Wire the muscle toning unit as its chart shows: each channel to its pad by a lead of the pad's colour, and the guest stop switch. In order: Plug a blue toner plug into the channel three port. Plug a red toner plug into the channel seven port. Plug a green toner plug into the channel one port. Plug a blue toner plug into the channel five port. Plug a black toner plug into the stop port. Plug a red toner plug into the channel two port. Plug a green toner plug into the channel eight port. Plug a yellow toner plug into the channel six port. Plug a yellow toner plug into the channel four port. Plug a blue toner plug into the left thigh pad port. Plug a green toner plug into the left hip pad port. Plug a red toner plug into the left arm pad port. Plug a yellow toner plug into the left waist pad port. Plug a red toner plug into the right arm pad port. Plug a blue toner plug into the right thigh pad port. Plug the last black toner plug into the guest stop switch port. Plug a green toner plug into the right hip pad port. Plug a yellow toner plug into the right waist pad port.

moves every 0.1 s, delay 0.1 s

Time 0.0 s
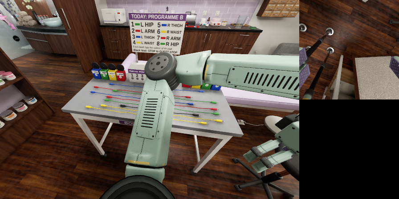C543 R582586282500600500597500526120e507545328 E485542

hold
B503502497
B511506488
B523512475
B535518463
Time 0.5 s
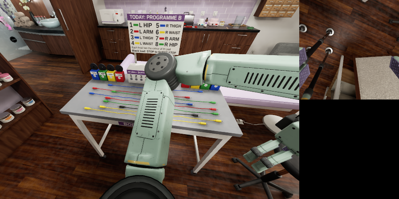C543 R582586282500600500597500526120e507545329 E485542

B545523453
B552526446
B557527441
B559528439
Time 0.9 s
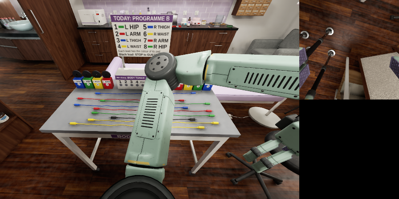C543 R582586282500600500597500526120e507545326 E485542

B558528439
B554527443
B549524448
B541520457
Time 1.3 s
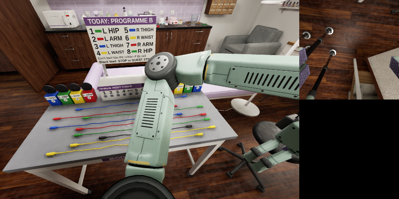C543 R582586282500600500597500526120e507545328 E485542

B529515469
B518510480
B507504492
hold
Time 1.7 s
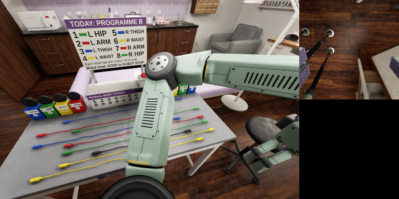C543 R582586282500600500597500526120e507545328 E485542

hold
hold
hold
hold
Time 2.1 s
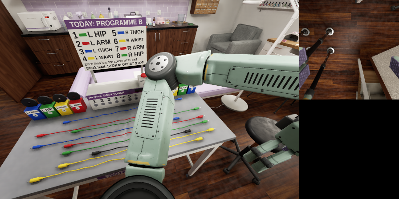C543 R582586282500600500597500526120e507545328 E485542

hold
E509498
E531493
E553488
E561486
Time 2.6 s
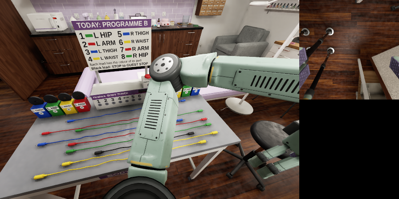C542 R587587274500600500599500517120e516546327 E491541

E546489
hold
hold
hold
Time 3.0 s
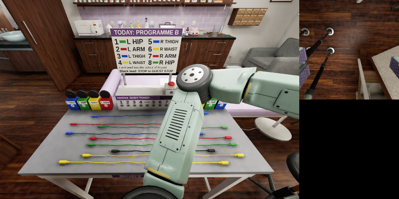C539 R593587259500600500600500501120e531546322 E500539

hold
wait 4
R500500501499499500500
R499500501497498499500e493500503
R499500502495496499500
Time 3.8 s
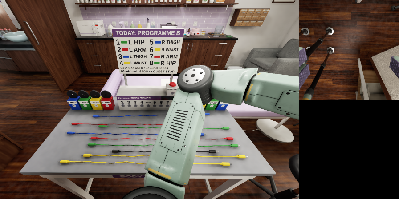C539 R593587259500600499600500502120e531547322 E500539

R498500503494495499500e486500506
R498500504492493499500e481499507
R498499504491492498500e477499508
R499498505489491497500e474501509
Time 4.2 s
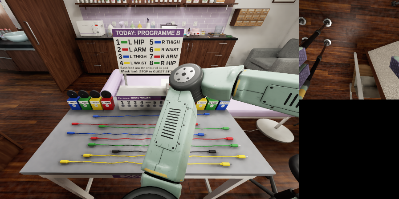C539 R592587260503599488599498512120e523546325 E500539

R499496505487489496500e470501509
R499494507486487496500e467502509
R499492508485486495500e462501508
R500490510484485495500e459501506
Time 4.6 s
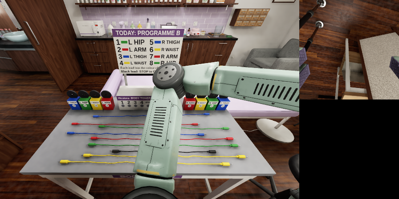C539 R592586262511595472596497527120e513547328 E500539

R501487512483483494500e456501504
R502484514482481493500e453502502
R502481517482479492500e450502500
R502478521481478491500e448502496
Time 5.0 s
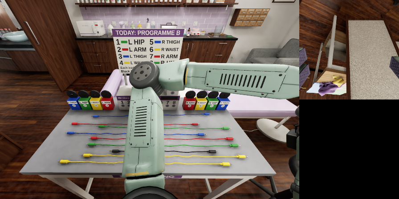C539 R592578269533582454583498556120e490547330 E500539

R503474526481478489500e447502492
R502471531481476488500e446503488
R500467536481475488500e445502484
R497465542481474487500e446502480
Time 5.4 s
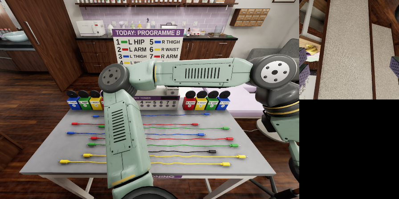C539 R593568279558564450562504578120e473547326 E500539

R494464547481473486500e447503476
R489463552481472485500e447503471
R483462557482471484500e449503467
R476461561483470483500e451504463
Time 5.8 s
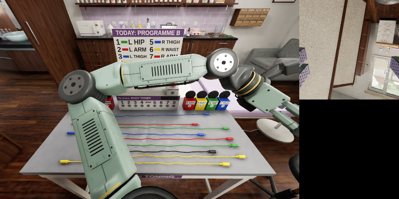C539 R588551303589533469525521595120e445548312 E500539

R469463563484470483500e455504460
R462465563486470483500e460502457
R455467563487470483500e464501455
R447469560488471483500e468502454
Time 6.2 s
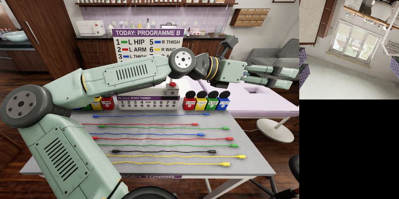C539 R572535330599506508490539591120e428549294 E500539

R441473557488471482500e472501452
R433475555489471482500
R431480547491472484500
R429483541492473484500
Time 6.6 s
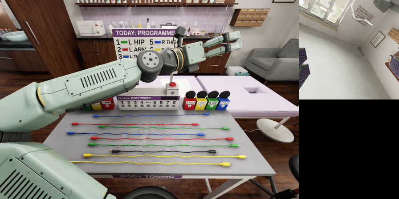C539 R545525352587487548468558575120e417549274 E500539

R427486535493474485500
R426489528494475486500
R429491521495476487500
R433494515496478488500e496501464
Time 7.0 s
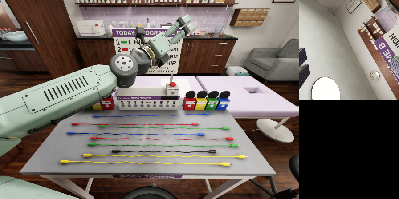C539 R517520363564478574459571557120e414550259 E500539

R436496511497480489500e497503467
R443498506497482490500e499502471
R449499503498484491500e501499473
R457499500498486493500e502498477
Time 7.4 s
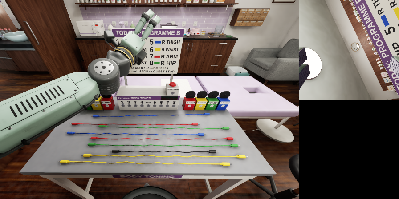C539 R491519367536474589457580541120e413551244 E500539

R462500499498488494500e502499480
R471501498499491495500e502500485
R479501499500494496500e501500490
R487501499499496498500e501500494
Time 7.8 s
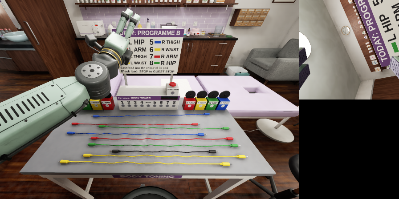C539 R475519366519473594459585533120e413550235 E500539

Re501499497
R499500500500499500500
hold
hold
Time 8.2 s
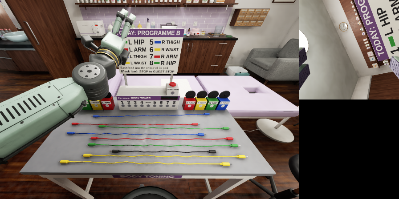C539 R474519366517473595458585532120e414550234 E500539

hold
R501500500
R501501502499500497500
R502502505497500493500
R503503509495501489500
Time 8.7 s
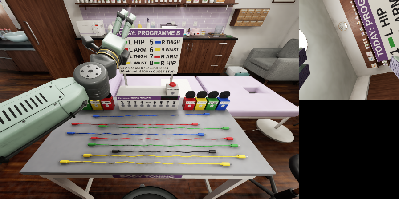C539 R474519367516474595461587531120e413550235 E500539

R506506512493501485500e498500520
R508510515491500481500e498501527
R511515518488500478500e499500531
R515521519485500476500e501498534
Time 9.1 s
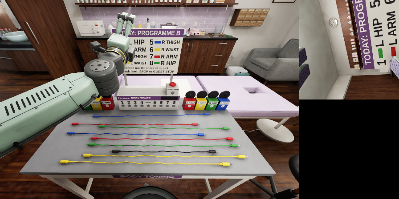C539 R477523374511483598488598518120e413550246 E500539

R521528518481499474500e503497538
R527536515477499474500e506497541
R534543511474499474500e508497544
R540549503471498476500e511497546
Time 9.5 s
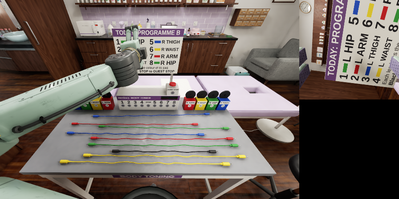C539 R488538380508511599526596488120e414550263 E500539

R546554494467498479500e515496547
R550555483465498482500e518497547
R552554472464499486500e522496546
R551551461464500491500e524497544
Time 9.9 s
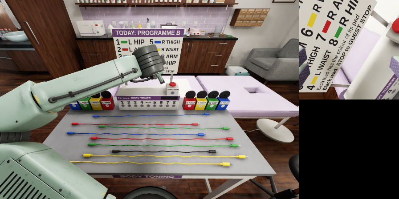C539 R506558376513548587549573452120e419549278 E500539

R549546451463500495500e526496542
R543539444464501499500e528496539
R536531440467502502500e527498535
R528523440470503505500e527499532
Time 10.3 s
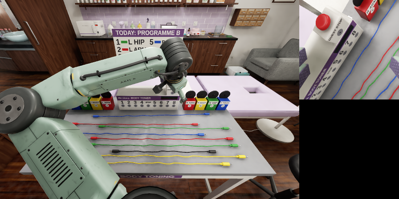C539 R525576354517584552553536423120e429548296 E500539

R521516443473504507500e526499528
R515510447476505508500e525499524
R510506454480505508500e522499520
R506502463484504507500e518500516
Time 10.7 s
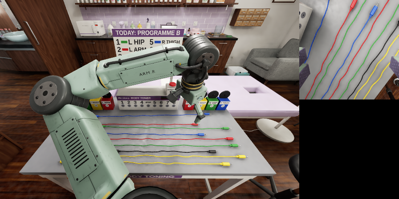C539 R534583329509599514545509411120e442547309 E500539

R502500473488503506500e514499511
R501500482492503504500e509500507
R500500491496502502500e505501504
R500500497
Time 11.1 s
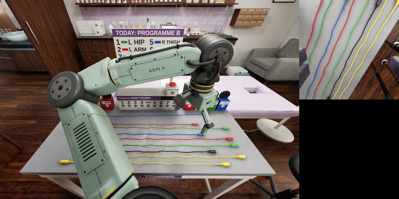C539 R535583320503600502542501409120e446547312 E500539

hold
hold
R507504507500501500460
R514508514500502500460
R519511518501503501460
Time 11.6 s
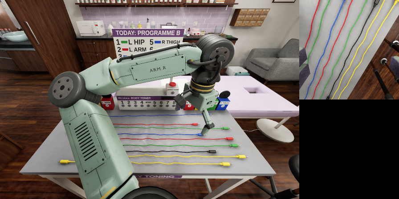C539 R537584322503600502540500409118e449548315 E500539

R520511520502504501460
R521511521502505500460
R522512522502505500460e520502512
R522512522503505500460
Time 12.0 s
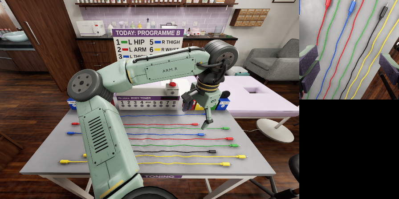C539 R545589331502600503535502406086e458549321 E500539

R522512522503505500460
R522512522503505500460
R521512522502504500460
R522512522502505500465
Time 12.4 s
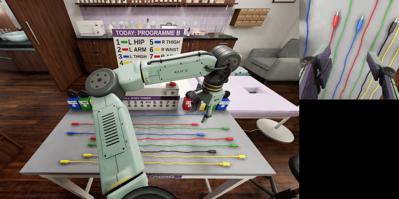C539 R554594340502600506528505404049e467551326 E500539

R522512522503505500500e520503508
R522512522503505500500
R522511521503505500500
R522512522502505500500
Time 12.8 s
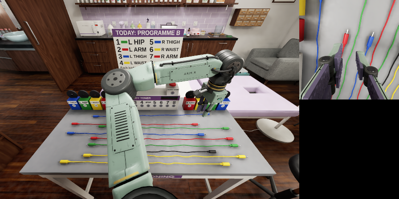C539 R564599349501600508521508403019e476553330 E500539

R522512522502505500500
R521512522503504500500
R522512522503504500500e521506505
R523512522503505499500e522504504
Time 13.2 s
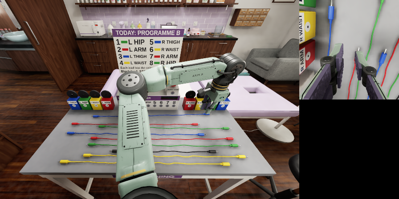C539 R573604358501599511514511402019e486557333 E500539

R521511521502505500500
R519510518502504500500
R516509516
R509505509501501499500
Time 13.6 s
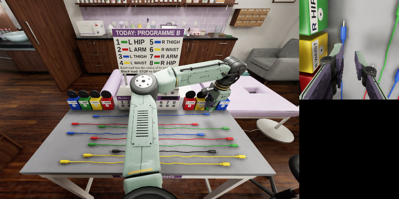C539 R581609367502599513508513401018e495559334 E500539

R503502504
hold
hold
R499510501500501500500
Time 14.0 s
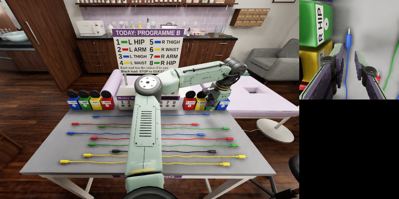C539 R583609369502599513508513401019e495560334 E500539

R498520503500503500500
R498528505499503500500
R499529506499503500500e498514503
R499524504500502500500e499509502
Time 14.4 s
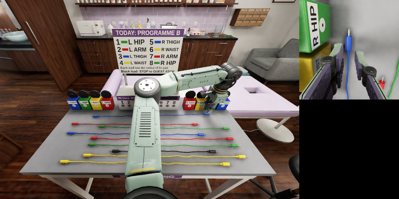C539 R582618370503599512504512401019e495566336 E500539

R499517502e498506501
R499509501
hold
hold
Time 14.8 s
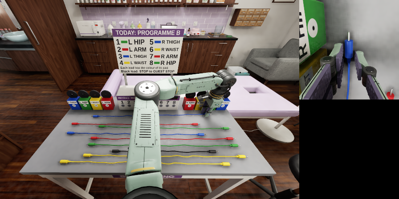C539 R582624371503599513503513401018e494567336 E500539

R501499500500500500482
hold
hold
hold
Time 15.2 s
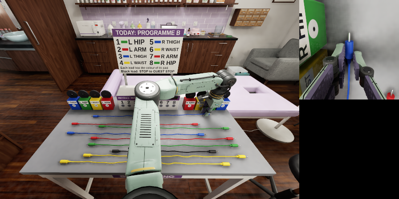C539 R582624371503599513503513401012e494567336 E500539

hold
hold
hold
hold
R499489496500498500500
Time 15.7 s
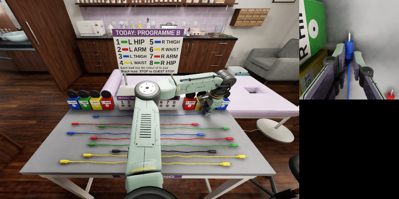C539 R582624371503599513503513401012e494567336 E500539

R497477492499494500500
R491463488499484500500
R482456485498474500500e488473493
R468455483497469499500e475470490
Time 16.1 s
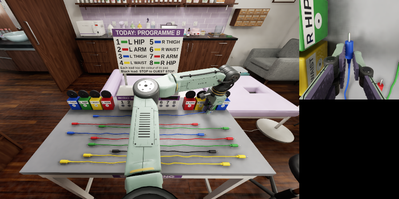C539 R580613367501599512519512403012e491560334 E500539

R454460484497468499500e462474488
R441472487496468499500e451483486
R434484491496468499500e444488482
R430496494497467499500e440494478
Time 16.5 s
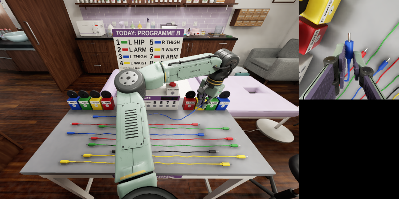C539 R563599361499600510556508417012e478553330 E500539

R430501496497467499500e442497475
R431505497497467498500e444501472
R430507498498467498500e446501467
R429508498498467498500e448503463
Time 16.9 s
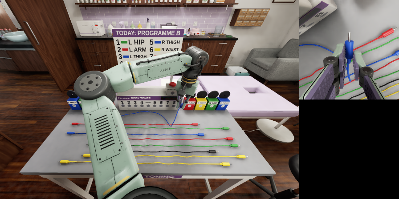C539 R534599359499600506588504452012e453551319 E500539

R431507498498469498500e452504461
R430507498499475498500e456506459
R430508499499484499500e461510460
R433512502499493500500e468514465
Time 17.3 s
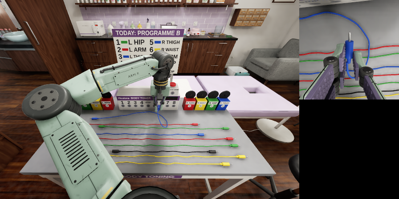C539 R505602358500600504600500494012e432553302 E500539

R437517507e474516470
R449523513500500501500e483517482
R464525518e492517495
R481523518e498512503
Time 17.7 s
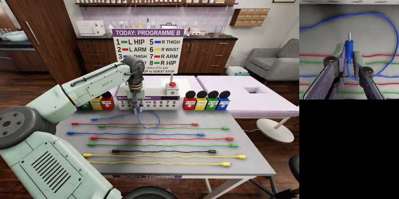C539 R479608361501600503600499500012e421560290 E500539

R493518515
R500510509
hold
R501500500
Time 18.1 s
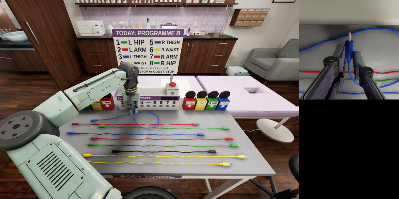C539 R474616367500600503600500500012e421564292 E500539

hold
hold
hold
hold
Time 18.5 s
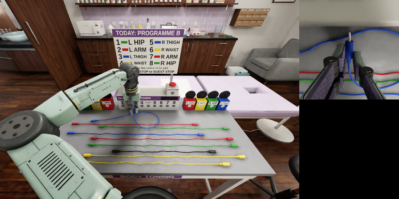C539 R474616366500600503600500500012e421564292 E500539

hold
hold
hold
R500500501
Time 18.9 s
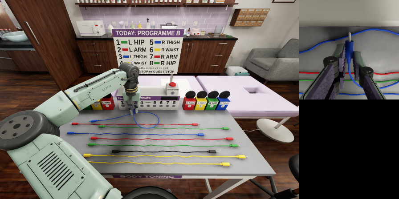C539 R474616367500600503600500500012e421564292 E500539

R500500507
R501500513
R501501514
R500500513
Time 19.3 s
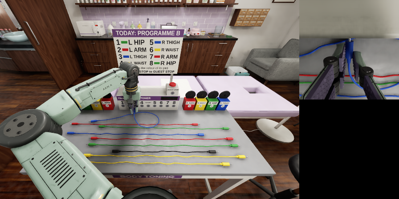C539 R474616370500600503600500500012e423564295 E500539

R500500514
R500500517
R500501512
hold
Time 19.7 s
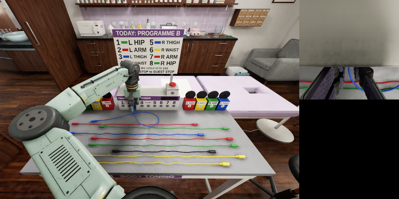C539 R474616374500600502600500500012e425565298 E500539

hold
hold
R500501502
R500501499
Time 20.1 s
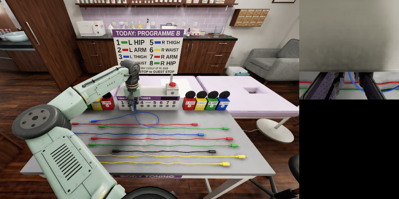C539 R474616375500600501600500500011e425565299 E500539

R500501498
hold
R500500499
hold
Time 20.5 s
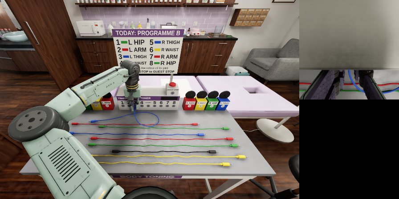C539 R474616374500600504600500500011e424565297 E500539

R500500499500500500514
R500500499500500500507e500495498
Re500495498
hold
